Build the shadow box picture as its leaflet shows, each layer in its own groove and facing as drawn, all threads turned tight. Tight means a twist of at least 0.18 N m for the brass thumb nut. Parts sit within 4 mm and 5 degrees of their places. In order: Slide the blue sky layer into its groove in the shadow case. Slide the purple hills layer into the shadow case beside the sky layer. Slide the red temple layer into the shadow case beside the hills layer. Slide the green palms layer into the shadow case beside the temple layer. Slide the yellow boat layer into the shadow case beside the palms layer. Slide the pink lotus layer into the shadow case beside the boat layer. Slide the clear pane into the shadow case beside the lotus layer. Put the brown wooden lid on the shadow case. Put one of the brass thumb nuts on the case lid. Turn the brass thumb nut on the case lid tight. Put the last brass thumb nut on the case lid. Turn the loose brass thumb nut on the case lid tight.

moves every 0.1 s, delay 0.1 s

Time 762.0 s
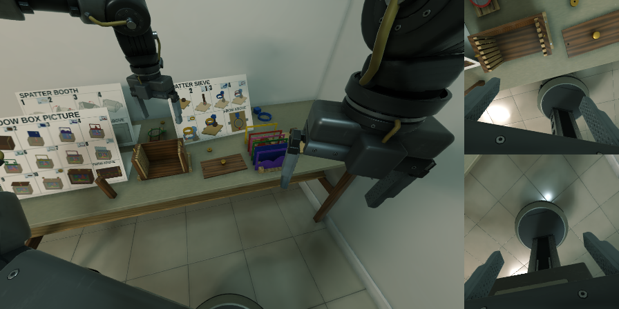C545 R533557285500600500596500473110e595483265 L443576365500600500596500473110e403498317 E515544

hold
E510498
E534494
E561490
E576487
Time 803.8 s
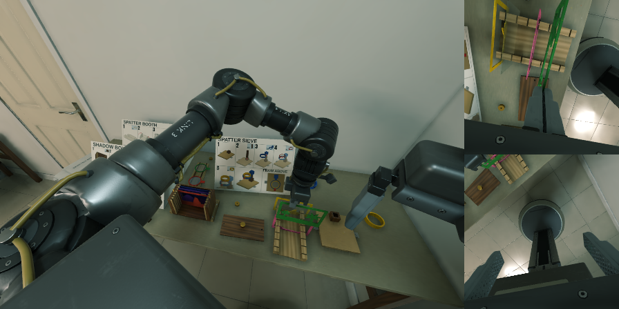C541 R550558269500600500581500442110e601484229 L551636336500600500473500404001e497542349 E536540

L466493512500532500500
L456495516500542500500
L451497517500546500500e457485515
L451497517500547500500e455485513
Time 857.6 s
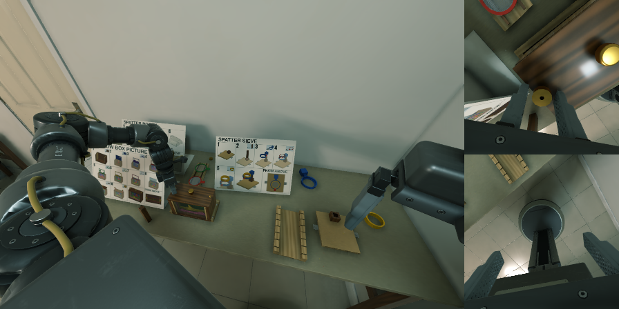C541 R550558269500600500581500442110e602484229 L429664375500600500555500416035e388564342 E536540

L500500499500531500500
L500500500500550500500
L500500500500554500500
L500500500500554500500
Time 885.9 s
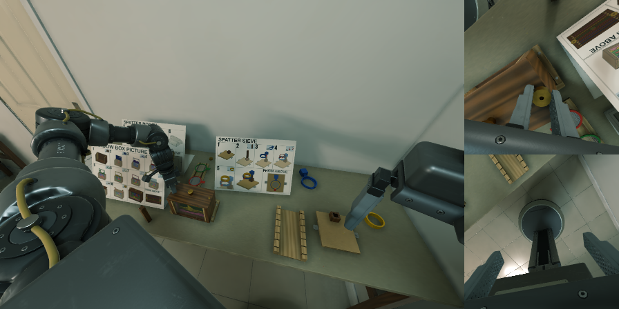C541 R550559269500600500581500442110e602484229 L429665375500600500451500587022e389562343 E536540

hold
L500498500
L500486500
L500470500
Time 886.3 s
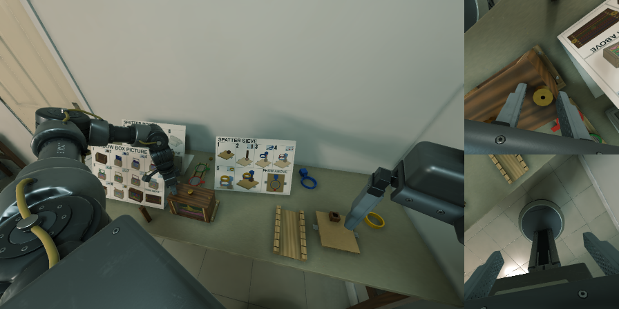C541 R550559269500600500581500442110e602484230 L429664375500600500452500587041e389562343 E536540

L500453500
L500445499
L500456499
L500470500
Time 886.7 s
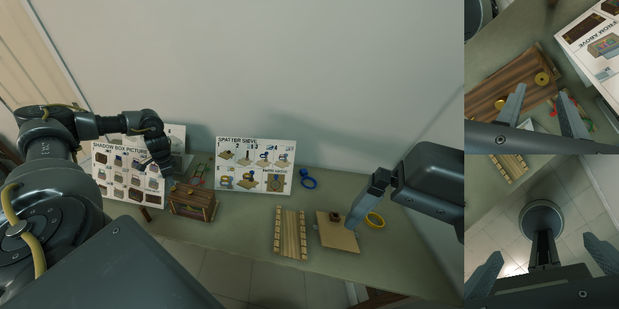C541 R550559269500600500581500442110e602484230 L429646375500600501452500588041e384558339 E536540

Re500501500 L500479500e500492499
L501480501e500488499
Re499500500 L501479501e501483500
L500478499e501481499
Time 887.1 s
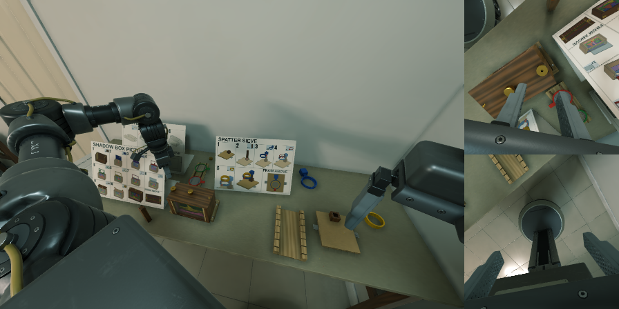C541 R550558269500600500581500442110e602484229 L429636375500600500451500587041e383554338 E536540

L500475499e501476498
L500475500e502476498
L500484501e501483498
L500495500e501495500
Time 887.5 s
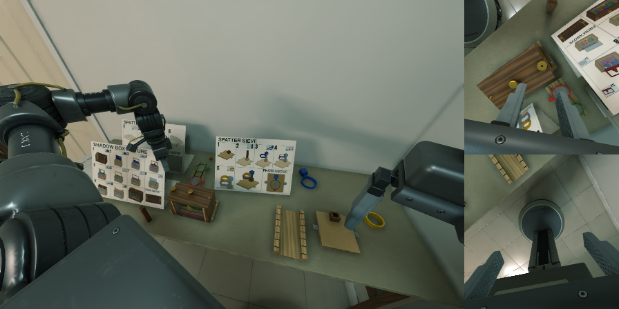C541 R550559269500600500581500442110e602484230 L429625375500600500452500587041e384545338 E536540

hold
hold
hold
B500500505
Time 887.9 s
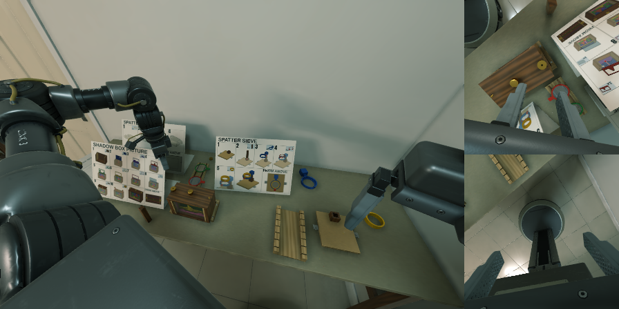C541 R550559269500600500581500442110e602484229 L429624375500600500452500587041e384544338 E536540

B500500513
B500500522
L498500500 B500500529
B500500537
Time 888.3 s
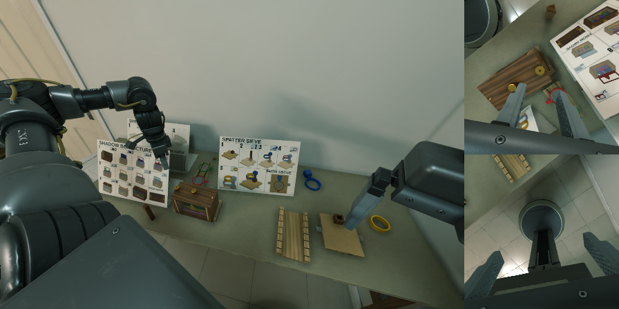C541 R550559269500600500581500442110e601484230 L429623375500600500452500587041e383544338 E536540

B500500545
R499500500 L499500499 B500500552
L499500499500499500500 B500500557
B500500562
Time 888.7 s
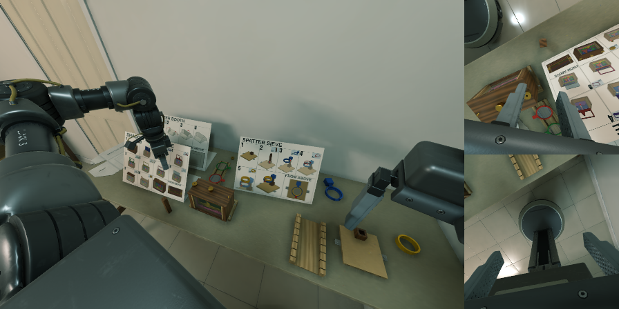C541 R550559269500600500581500442110e602484230 L429624375500600500452500587041e383544337 E536540

B500500568
B500500573
B500500576
B500500579
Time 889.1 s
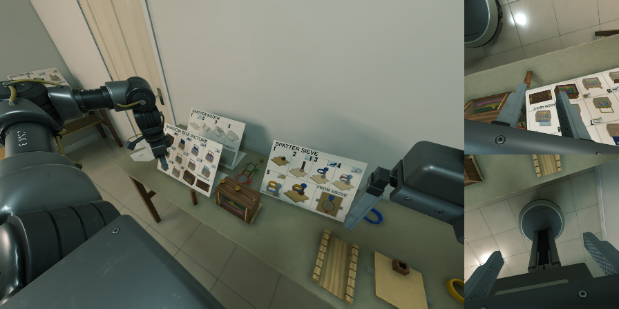C541 R550559269500600500581500442110e602484230 L429624375500600500451500587041e383544337 E536540

B500500581
B500500580
B500500581
B500500580
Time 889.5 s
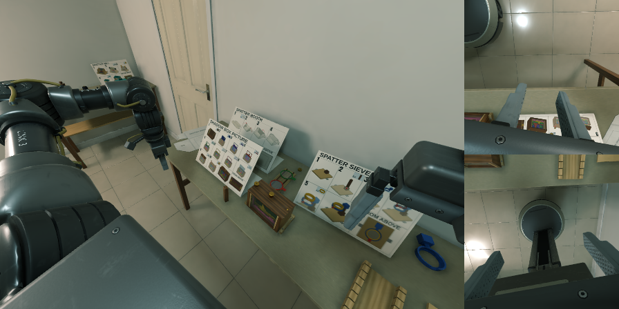C541 R550559269500600500581500442110e602484230 L429624375500600500451500587041e384544337 E536540

B500500579
B500500577
B500500572
B500500568
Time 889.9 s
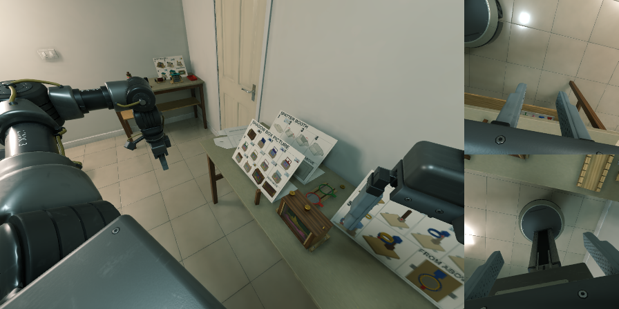C541 R550559269500600500581500442110e601484233 L429624375500600500451500587041e380544334 E536540

B500500563
B500500559
B500500552
B500500544
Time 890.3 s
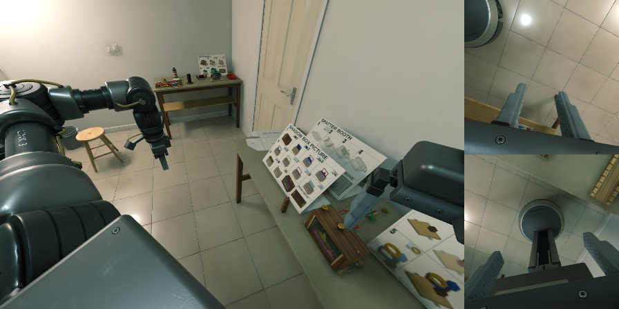C541 R550559269500600500581500442110e602484230 L429624375500600500451500587041e384544337 E536540

B500500537
B500500530
L502499500 B500500522
B500500513
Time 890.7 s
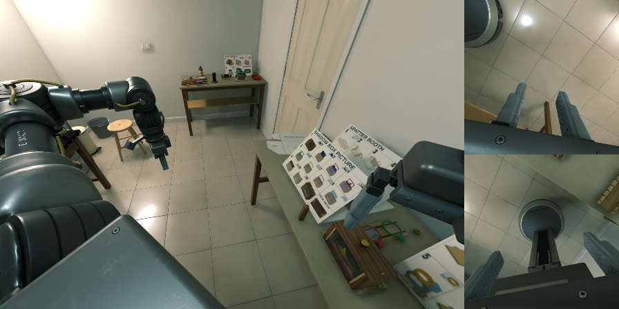C541 R550559269500600500581500442110e602484230 L429624375500600500451500587041e384544337 E536540

R502500499 L502500500500501500500 B501500505
B506500501
B515500500
B527500499
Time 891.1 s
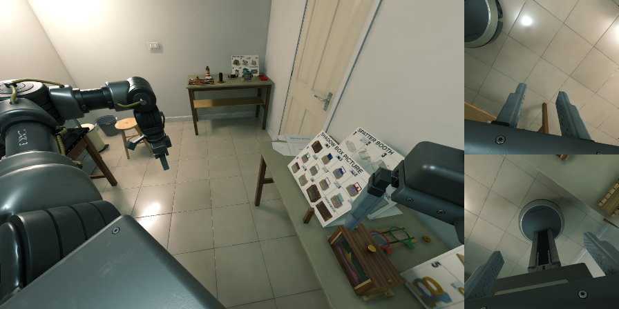C541 R551559269500600500581500442110e602484230 L429624375500600500452500587041e384544338 E536540

B537500499
B546500500
L502501503 B554500500
B560500500
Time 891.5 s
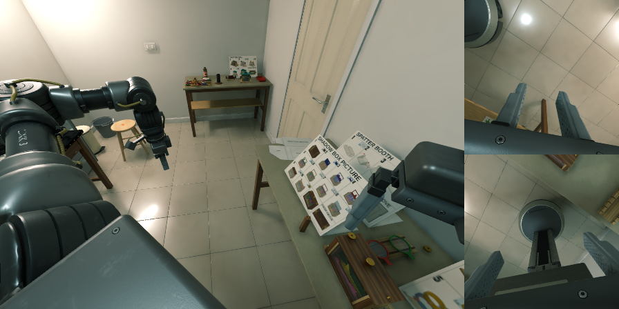C541 R551559269500600500581500442110e602484230 L429624375500600500452500587041e384544338 E536540

B563500500
B564500500
B564500500
B563500500
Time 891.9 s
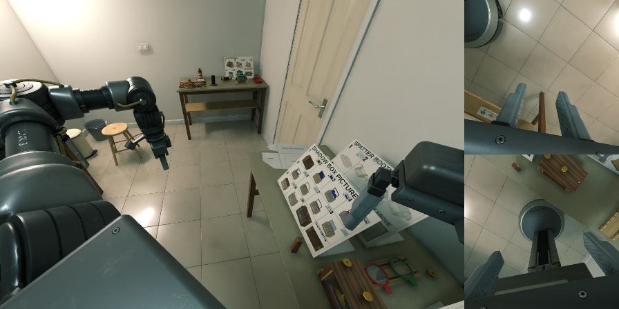C541 R550559269500600500581500442110e602484229 L429624375500600500452500587041e384544338 E536540

B558500500
B552500500
B544500500
B535500500
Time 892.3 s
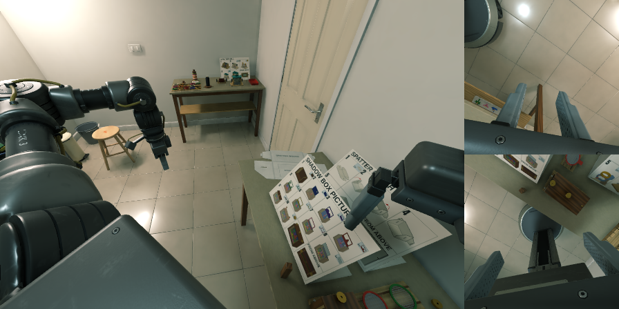C541 R550559269500600500581500442110e601484228 L429624375500600500452500587041e383544337 E536540

B524500500
B513500500
B504500499
B500500494
